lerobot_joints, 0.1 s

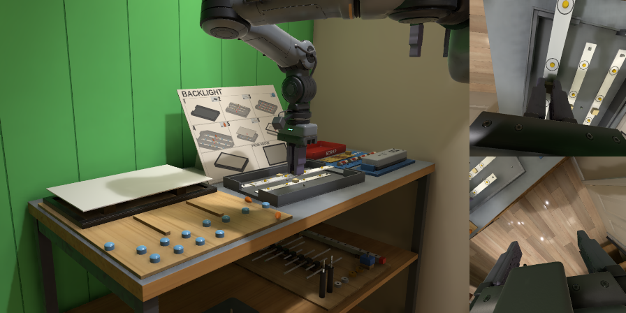R joints 150 20 -114 128 -52 43 -159, 318 -55 369, 0 0 -100, 0 -100 0, 94. L joints 87 51 -107 113 -73 -9 81, 413 262 72, 0 1 -100, 94 35 0, 13. Torso joints 601. Base. Camera -516 736 342, 93 -31 -22, -31 -95 0
{"right_j1.pos": 149.6, "right_j2.pos": 19.5, "right_j3.pos": -113.7, "right_j4.pos": 127.7, "right_j5.pos": -52.3, "right_j6.pos": 42.9, "right_j7.pos": -159.1, "right_grip.pos": 100, "left_j1.pos": 87.1, "left_j2.pos": 51.5, "left_j3.pos": -106.6, "left_j4.pos": 112.9, "left_j5.pos": -73.5, "left_j6.pos": -9.0, "left_j7.pos": 81.0, "left_grip.pos": 13, "t1.pos": 601.3, "forward.pos": 0.0, "left.pos": 0.0, "turn_left.pos": 0.0}

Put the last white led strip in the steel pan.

{"right_j1.pos": 149.6, "right_j2.pos": 19.6, "right_j3.pos": -113.7, "right_j4.pos": 127.8, "right_j5.pos": -52.3, "right_j6.pos": 42.8, "right_j7.pos": -159.0, "right_grip.pos": 100, "left_j1.pos": 85.2, "left_j2.pos": 43.1, "left_j3.pos": -105.1, "left_j4.pos": 107.7, "left_j5.pos": -73.0, "left_j6.pos": -9.0, "left_j7.pos": 84.0, "left_grip.pos": 0, "t1.pos": 601.4, "forward.pos": 0.0, "left.pos": -0.1, "turn_left.pos": 0.0}
